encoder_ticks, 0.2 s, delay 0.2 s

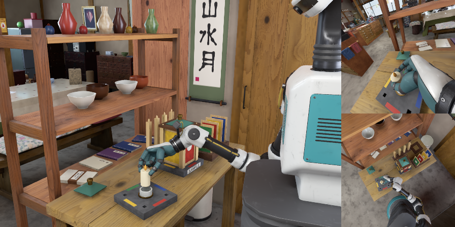R joints 7 17 111 43 -61 38, 519 -184 127, 19 74 -64, 97 -25 0, 19, tips 15 22 124, 15 67 125, 6 44 63, -10 42 56, -22 41 51. Torso joints 378. Base. Camera 134 771 640, 28 -92 -27, -96 -30 1
2125,2243,3313,2537,1354,2479,19,15,22,124,15,67,125,6,44,63,-10,42,56,-22,41,51,378,0,0,2048

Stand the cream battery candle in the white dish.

2117,2234,3279,2544,1382,2446,4,16,40,120,18,51,120,6,44,63,-11,42,56,-21,41,51,378,0,0,2048
